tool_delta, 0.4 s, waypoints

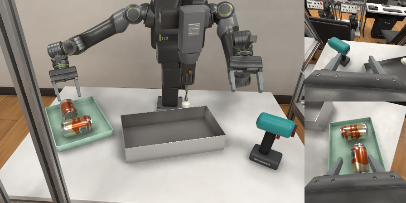R -365 560 952, 26 77 -58, -91 1 -41, 74. L 317 430 770, -7 53 -85, -100 -1 8, 80. Camera 657, -1 53 85, 100 1 0

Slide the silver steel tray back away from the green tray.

R561442536494494508493 L500499502500500500500
